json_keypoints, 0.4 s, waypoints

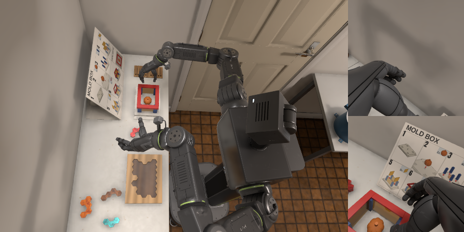R 355 -510 187, -2 35 -94, 100 -5 -4, 46, tips 13 10 105, 18 68 106, 3 69 106, -10 69 102, -23 71 92. L 477 -92 569, 36 -78 -52, -77 -56 31, 81, tips 13 10 103, 18 -89 104, 3 -90 105, -11 -90 102, -24 -88 86. Base. Camera 487 236 1432, -17 -39 -91, -98 14 13
{"right": {"points": [356.4, -552.0, 299.5, 321.5, -508.2, 188.4, 387.6, -511.8, 186.0], "thumb": [12.6, 9.6, 104.8], "index": [17.9, 68.3, 105.6], "middle": [3.1, 68.6, 105.7], "ring": [-10.2, 69.2, 102.1], "little": [-22.9, 71.0, 91.8]}, "left": {"points": [434.0, 1.2, 630.7, 438.7, -120.3, 584.2, 515.7, -63.7, 552.9], "thumb": [12.7, 10.3, 103.3], "index": [17.7, -89.0, 104.3], "middle": [3.3, -89.5, 105.3], "ring": [-10.5, -90.1, 102.1], "little": [-23.6, -87.9, 85.7]}, "base": [0.0, 0.0, 0.000]}

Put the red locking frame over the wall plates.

{"right": {"points": [344.2, -560.3, 317.4, 308.5, -516.2, 206.6, 374.7, -519.6, 203.8], "thumb": [12.6, 9.7, 104.8], "index": [17.9, 68.5, 105.6], "middle": [3.2, 68.7, 105.6], "ring": [-10.2, 69.4, 102.2]}, "left": {"points": [434.1, 1.1, 630.6, 438.9, -120.4, 584.2, 516.0, -63.7, 552.9]}, "base": [0.1, 0.0, 0.000]}
